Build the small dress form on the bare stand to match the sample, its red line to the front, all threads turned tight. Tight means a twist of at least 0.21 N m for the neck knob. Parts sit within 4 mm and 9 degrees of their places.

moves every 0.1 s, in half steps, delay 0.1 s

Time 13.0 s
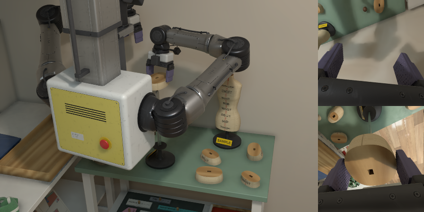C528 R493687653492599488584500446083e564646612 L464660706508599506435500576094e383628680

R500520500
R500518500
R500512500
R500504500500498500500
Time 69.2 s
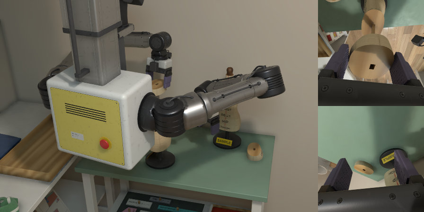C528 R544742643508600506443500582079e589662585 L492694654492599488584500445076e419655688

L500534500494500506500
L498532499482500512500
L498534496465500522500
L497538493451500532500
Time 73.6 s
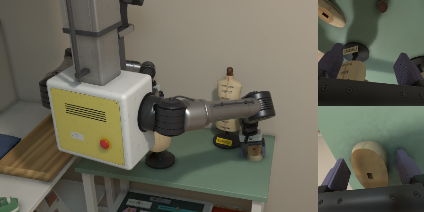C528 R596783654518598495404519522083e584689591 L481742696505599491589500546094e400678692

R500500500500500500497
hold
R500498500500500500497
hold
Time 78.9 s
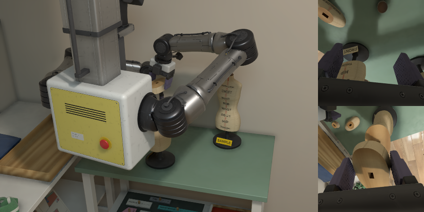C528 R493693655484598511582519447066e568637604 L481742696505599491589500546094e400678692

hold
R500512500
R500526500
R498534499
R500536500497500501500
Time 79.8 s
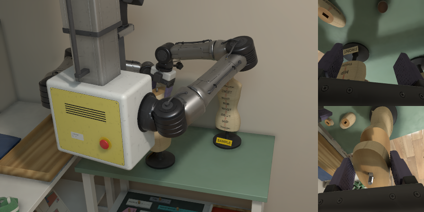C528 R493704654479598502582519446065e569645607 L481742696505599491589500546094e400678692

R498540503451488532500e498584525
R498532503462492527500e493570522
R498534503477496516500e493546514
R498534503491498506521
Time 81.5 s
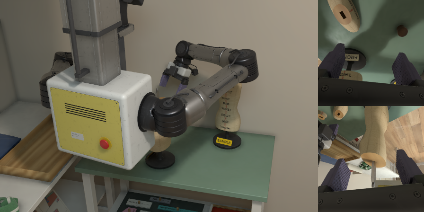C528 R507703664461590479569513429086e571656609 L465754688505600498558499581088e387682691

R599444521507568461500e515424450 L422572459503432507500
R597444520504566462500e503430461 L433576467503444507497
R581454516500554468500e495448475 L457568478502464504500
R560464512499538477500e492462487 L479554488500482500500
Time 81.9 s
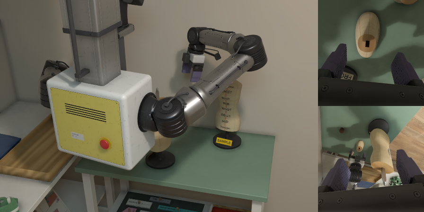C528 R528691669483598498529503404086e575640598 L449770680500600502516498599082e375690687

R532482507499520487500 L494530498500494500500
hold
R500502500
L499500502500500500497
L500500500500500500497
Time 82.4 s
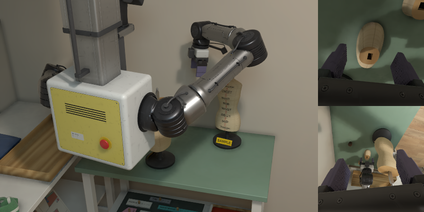C528 R534687670490599499516500401086e573635596 L448775679500600502511498599082e374694686

L497504498
L495510497500502500497
L497524498
L500538500
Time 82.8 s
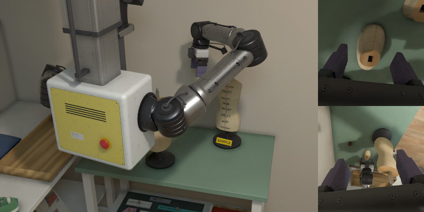C528 R534687670490599499516500401086e574635596 L447777679500600502512498599079e374694685

L500542500
L500538500500500500497
L500522500
L500506500500500500497
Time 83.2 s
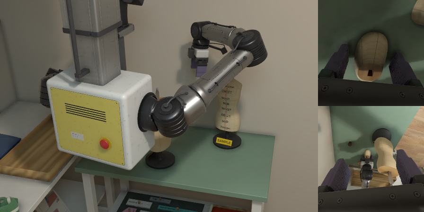C528 R534687670490599499516500401086e573635597 L447785679500600502512498599076e376699685

hold
L500500500500500500497
L500500500
L500500500500500500497
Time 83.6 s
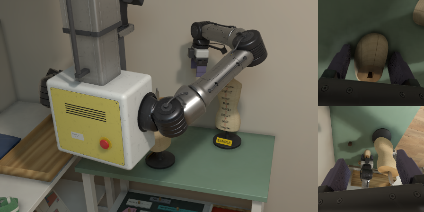C528 R534687670490599499516500401086e573635597 L447785679500600502512498599070e376699684

hold
L500500500500500500497
hold
L500500500500500500497
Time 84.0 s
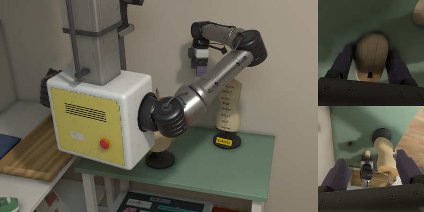C528 R534687670490599499516500401086e573635597 L447785679500600502512498599064e376699684

hold
L500500500500500500497
hold
L500500500500500500497
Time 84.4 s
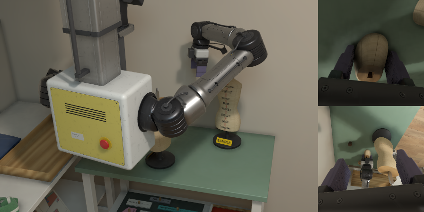C528 R534687670490599499516500401086e573635597 L447785679500600502512498599058e376699684

hold
L500494500
L501464498500498500497
L504428498500494500500e487460508
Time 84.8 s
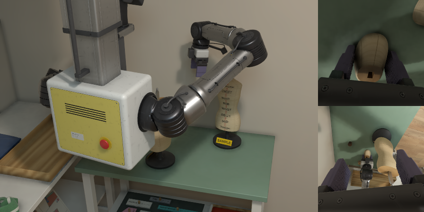C528 R534687670490599499516500401086e574635596 L447784679500600502512498599056e376699684

L511404495500488500500e492448512
L521392487500480500500
L528386480500470500500
L530382477500466500500
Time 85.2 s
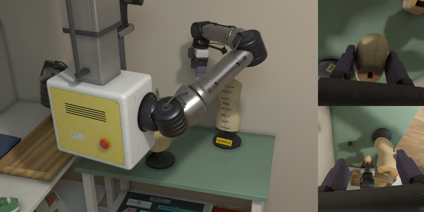C528 R534687670490599499516500401086e574635597 L450763677500600502500498600056e374690686

L533380476499464502500
L533382476499464502500e527448514
L533382476500464500500e535440512
L533382476500464500500e535438512
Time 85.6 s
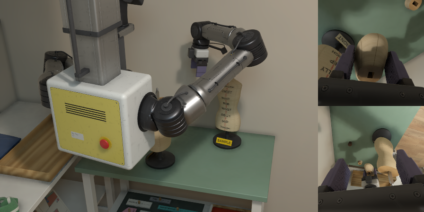C528 R534687670490599499516500401086e574635597 L457737671500600502473498596056e378680689

L533382476500464500500e539438507
L533380476500462500500
L533380476500462500500
L536382476500464500500
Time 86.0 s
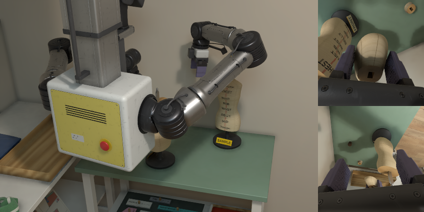C528 R534687670490599499516500401086e573636596 L464711666499600502447498585056e386666691

L546392468500464500500
L557406459500462500500
L575440447498464499500e592442490
L585476439498468499500
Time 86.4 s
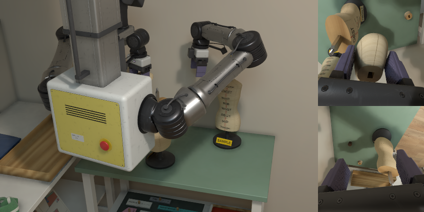C528 R534687670490599499516500401086e573636596 L475688658499600502426498567056e398651689

L576500445500476500500
L554510459500484500500
L526506479
L508502496
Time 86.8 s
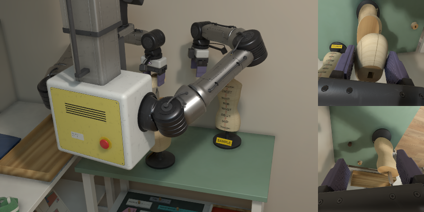C528 R534687670490599499516500401086e573635597 L489688647498600501416498554056e417645686

hold
hold
L500514500
L500526500
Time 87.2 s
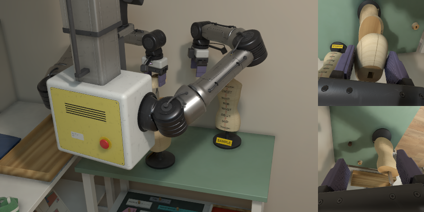C528 R534687670490599499516500401086e574635597 L489688647499600501416498554056e418646686

L501526498
L501520498
L500518500
L499516502
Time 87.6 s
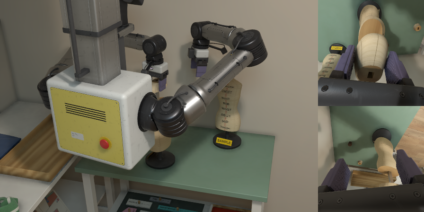C528 R534687670490599499516500401086e574635597 L489694647499600501416498554056e419649687

L499510502
L500504500
hold
hold
L500510500
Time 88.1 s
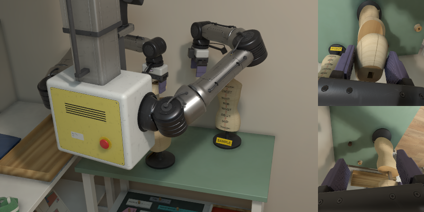C528 R534687670490599499516500401086e574635597 L489696647498600501416498554056e419650687

L500522500
L500528500
L500530500501500498500
L500530500508500496500
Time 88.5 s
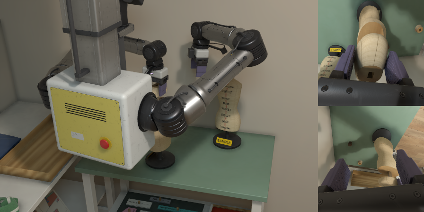C528 R534687670490599499516500401086e574635597 L489700647499600501416498554056e419652688

L500530500516500491500
L502532501526500484500
L501532503531500480500e504494498
L501528503526502484500e508492496
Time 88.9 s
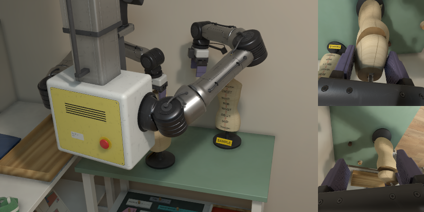C528 R534687670490599499516500401086e574635597 L489707647506599512416498554056e420654688

L501524503517502490521
L500514500
hold
hold
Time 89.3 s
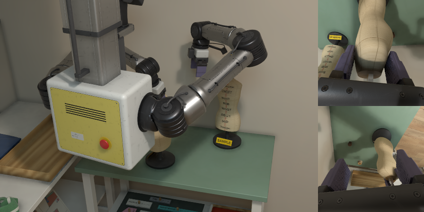C528 R534687670490599499516500401086e573635597 L489711647514596525416498555061e421653687

hold
hold
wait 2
L493468496
L482438490500498500494
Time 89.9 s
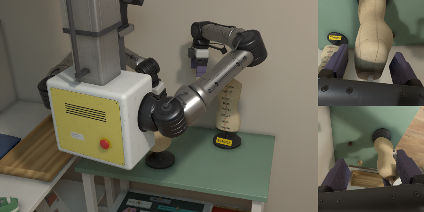C528 R534687670490599499516500401086e573635597 L489712647514596525416498555077e421654688

L455430499496498502500
L427440511491498506500
L403460529487498508500
L391478540486498510494
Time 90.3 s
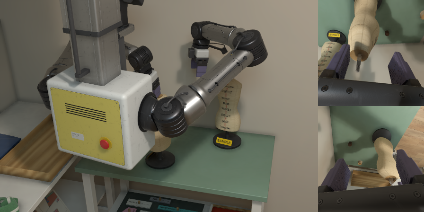C528 R534687670490599499516500401086e574635596 L480698647513597522416499554071e411646688

L382492546485496512500
L383502548485494512497e356524485
L388516552485492512500e360530475
L395532555486488510500
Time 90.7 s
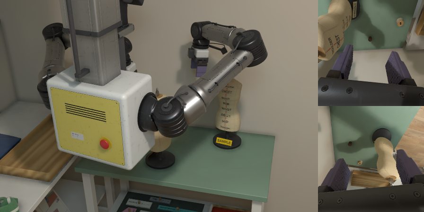C528 R534687670490599499516500401086e574635596 L456695657505599512414498552062e380650687

L407552558487484508500
L418570560488482507500
L436588558491480506500
L453602555495478504500
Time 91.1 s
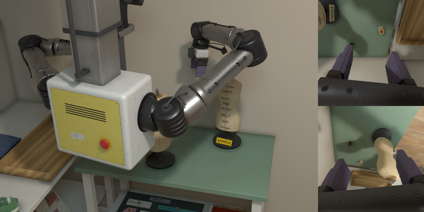C528 R534687670490599499516500401086e574635596 L436705669499600503409498542062e355660680

L472610551498478503500e478544490
L485614548501476503500e497538501
L493616546502476501500
L500618543503478499500
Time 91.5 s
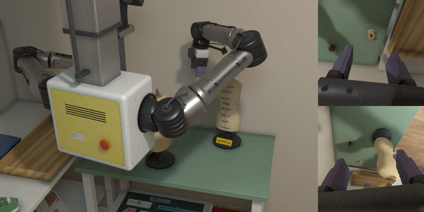C528 R534687670490599499516500401086e573635596 L429728681497600499404497527062e350671678

L501620542503478499500
L501620542502478501500
L500618536502480501500e533544512
L499612530503484499500
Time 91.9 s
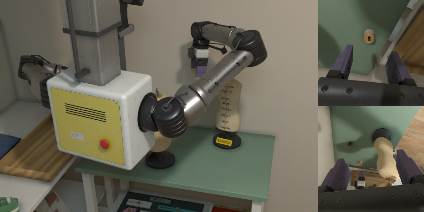C528 R534687670490599499516500401086e573635597 L429754690496600499401496510062e354681680

L499592519503490499500
L499568509500494500500
L499536504
hold
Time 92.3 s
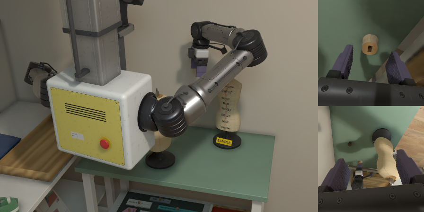C528 R534687670490599499516500401086e573635597 L428773695496600499400496501062e359689681

L500502500
hold
hold
hold
L499522502
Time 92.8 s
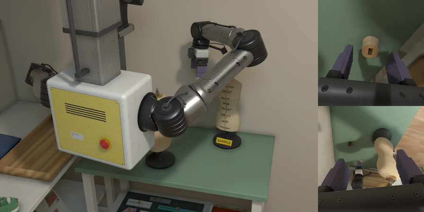C528 R534687670490599499516500401086e573635597 L428775695496600500400496501062e360690681

L499544502
L500550500500502500500
L500540500501502498494
L499524502
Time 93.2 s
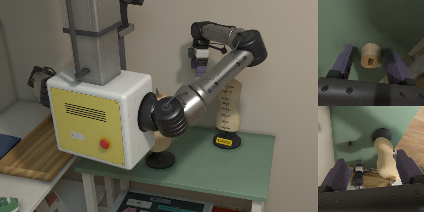C528 R534687670490599499516500401086e574635597 L428783695496600500400496502062e362694681

Le505498503
hold
L502498501500500500494
hold
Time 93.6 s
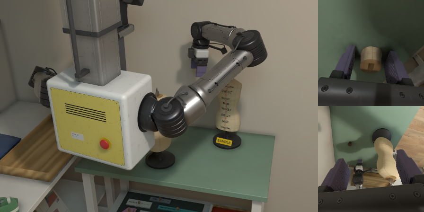C528 R534687670490599499516500401086e573635596 L428785695497600500400497502051e363695681

L500500500500500500494
hold
L500500500500500500494
hold
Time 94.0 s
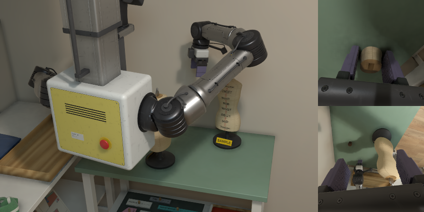C528 R534687670490599499516500401086e573635596 L428785695497600500400497502039e363695681

L498500499500500500494
hold
L500494500
L503464499500506500500
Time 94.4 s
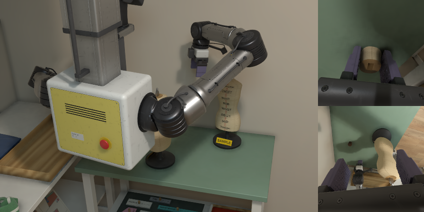C528 R534687670490599499516500401086e573635596 L428785695497600500400497502037e363695681

L507430497500514500494
L517410490500536500500
L530408481499560502500
L537414477499574502500e513456513
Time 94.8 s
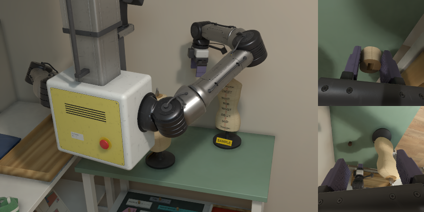C528 R534687670490599499516500401086e573635596 L431770693497600501402497522036e360689681

L537424477500578500500e517456514
L536426476500580500500
L537426474499580502500
L538426475499578502500
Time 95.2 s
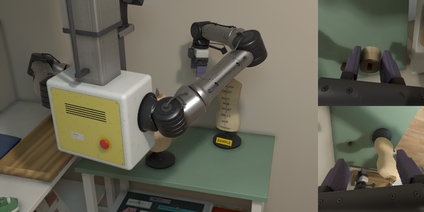C528 R534687670490599499516500401086e573635597 L439753688498600503431496573036e362680684

L540428476500578500500
L537428477498580499500e524458511
Re500496500 L537426474498580499500e528454509
L538426475500578500500
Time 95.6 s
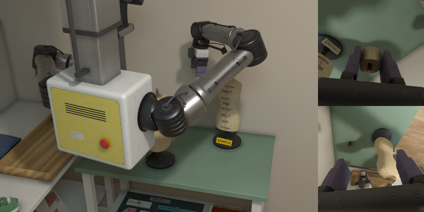C528 R534687670490599499516500401086e573635597 L447736683500600503484497599036e368672686

L538428475500580500500
L537428474499580502500
L537426474499580502500
L538426475500580500500e534458504
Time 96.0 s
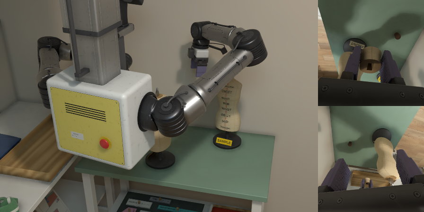C528 R534687670490599499516500401086e573634597 L455720677501600503543497590036e374663688

L538426475498578499500e535460502
L537428474498578499500e536462500
L538426475500580500500
L538426475500580500500
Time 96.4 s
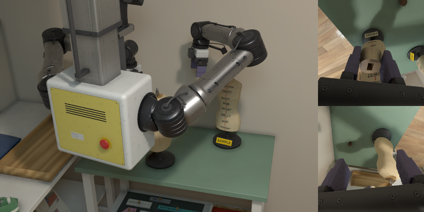C528 R534687670490599499516500401086e573635596 L463704671503600502587496550036e381654689

L540428474500580500500
L546436468500580500500
L557448462499578502500e569472498
L575472450499574502500
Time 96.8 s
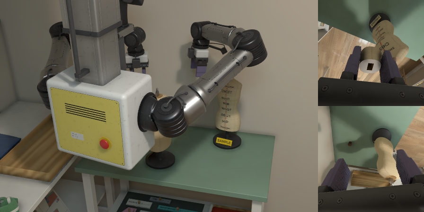C528 R534687670490599499516500401086e573635597 L473689665503600500600497492036e391648689

L586492440500566500500
L578506446499550497500
L557510462499534497500
L531506480500516500500
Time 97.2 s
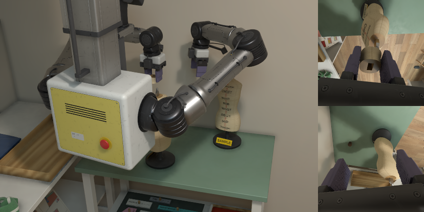C528 R534687670490599499516500401086e573635596 L489688653503600498586497450036e412646688

L509502494500504500500
hold
hold
L499512497e500500500
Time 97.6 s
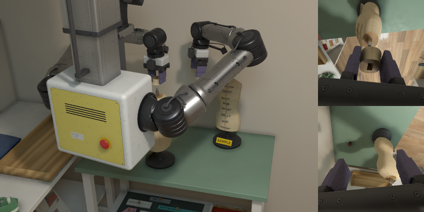C528 R534687670490599499516500401086e573635596 L492688652503600498584497446036e417647687

L499524497e499506502
L498526499
L500522500
L500518500
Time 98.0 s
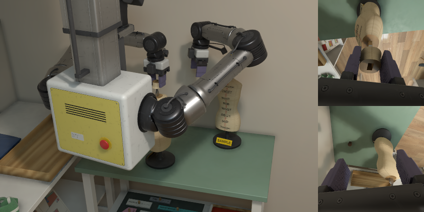C528 R534687670490599499516500401086e573635596 L492693651503600498584497446036e417648687

L500516500500502500500
L500510500
hold
hold
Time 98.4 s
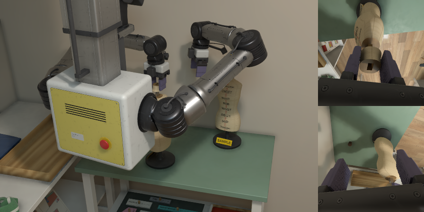C528 R534687670490599499516500401086e573635596 L492695651503600498584497445036e417651688

L500510500
L500520500
L500524500
L500522500
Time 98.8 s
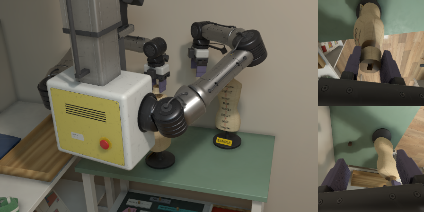C528 R534687670490599499516500401086e573635596 L492698651503600498584497445036e417652688

L500522500
L500522500500500500520
L500514500
hold
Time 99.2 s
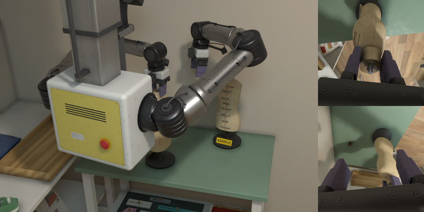C528 R534687670490599499516500401086e573635596 L492703651503600498584497446037e417655689

hold
hold
hold
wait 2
R522500489 L506468509
